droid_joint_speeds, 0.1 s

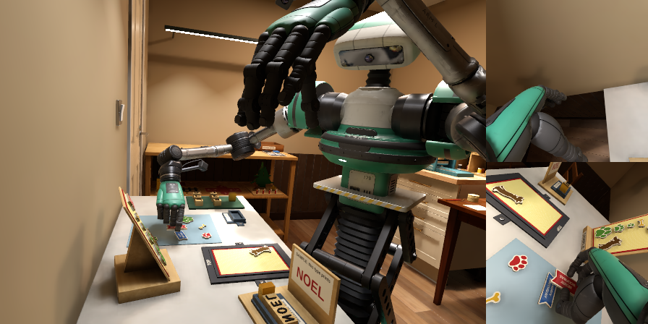R joints 20 56 -20 88 90 -69 -61, 461 -329 33, 0 0 -100, 44 90 0, 11, tips 17 28 106, 18 64 108, 6 45 63, -10 42 56, -22 42 51. L joints 85 23 -45 73 45 -96 31, 632 150 379, 0 -1 -100, -100 0 0, 96, tips 15 12 123, 21 -106 124, 4 -106 125, -13 -107 122, -28 -104 102. Torso joints 329. Base. Camera 897 356 382, -70 -70 -17, -71 70 8

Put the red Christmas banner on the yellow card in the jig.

[0.41, -0.31, -0.29, -0.21, 0.08, -0.61, -0.84, 1.00, 0.000, 0.000, 0.000, 0.000, 0.000, 0.000, 0.000, 0.000, 0.000, -0.002, 0.011, -0.012, 0.000, 0.000, 0.000, 0.00, 0.00, 0.00, 0.00, 0.00, 0.00, 0.00, 0.00, 0.000, 0.000, 0.000, 0.000, 0.000, 0.000, 0.000, 0.000, 0.000, 0.000, 0.000, 0.000, 0.000, 0.000, 0.000, 0.000, 0.000, 0.000, 0.00]
